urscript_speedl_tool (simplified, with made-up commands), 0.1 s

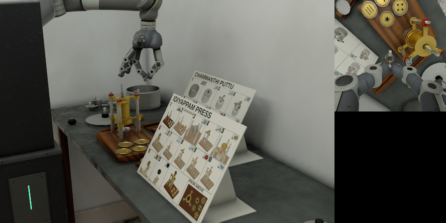R -89 368 1766, -7 100 3, -94 -7 32, 0, tips 0 -13 175, 30 95 176, 0 9 177, -30 95 176. Base. Camera 1437, -1 29 96, 100 3 0

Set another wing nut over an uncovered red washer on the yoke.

speedl(in_tool([-0.053, 0.277, -0.020, -0.04, 0.12, -0.67]), a=5)
rq_move(255)
set_thumb([0.000, 0.000, 0.000])
set_index([0.000, 0.000, 0.000])
set_middle([0.000, 0.000, 0.000])
set_ring([0.000, 0.000, 0.000])
set_base([0.000, 0.000, 0.00])
